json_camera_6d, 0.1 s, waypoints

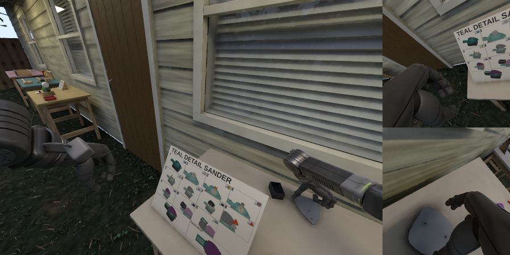R 508 309 630, 1 89 46, 94 15 -31, 96, tips 15 -11 123, 24 105 124, 7 106 126, -10 41 66, -22 39 59. L -224 134 371, 0 88 47, -17 46 -87, 19, tips 15 -30 124, 24 -63 125, 7 -64 125, -10 -41 66, -21 -39 60. Base. Camera 614, 0 -89 -46
{"right": {"position": [0.508, 0.309, 0.630], "rotation": [0.344, -0.437, 0.831, 0.939, 0.146, -0.311], "gripper": 0.096, "thumb": [0.015, -0.011, 0.123], "index": [0.024, 0.105, 0.124], "middle": [0.007, 0.106, 0.126], "ring": [-0.010, 0.041, 0.066], "little": [-0.022, 0.039, 0.059]}, "left": {"position": [-0.224, 0.134, 0.371], "rotation": [0.985, 0.082, -0.149, -0.170, 0.460, -0.872], "gripper": 0.019, "thumb": [0.015, -0.030, 0.124], "index": [0.024, -0.063, 0.125], "middle": [0.007, -0.064, 0.125], "ring": [-0.010, -0.041, 0.066], "little": [-0.021, -0.039, 0.060]}, "base": [0.000, 0.000, 0.000]}

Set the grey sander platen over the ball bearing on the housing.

{"right": {"position": [0.508, 0.312, 0.632], "rotation": [0.343, -0.436, 0.832, 0.939, 0.146, -0.311], "gripper": 0.096, "thumb": [0.015, -0.012, 0.123], "index": [0.024, 0.104, 0.124], "middle": [0.006, 0.106, 0.126], "ring": [-0.010, 0.041, 0.066], "little": [-0.021, 0.039, 0.059]}, "left": {"position": [-0.224, 0.134, 0.371], "rotation": [0.987, 0.080, -0.142, -0.162, 0.457, -0.875], "gripper": 0.019, "thumb": [0.015, -0.030, 0.124], "index": [0.024, -0.064, 0.125], "middle": [0.007, -0.064, 0.125], "ring": [-0.010, -0.041, 0.066], "little": [-0.021, -0.039, 0.059]}, "base": [0.000, 0.000, 0.001]}
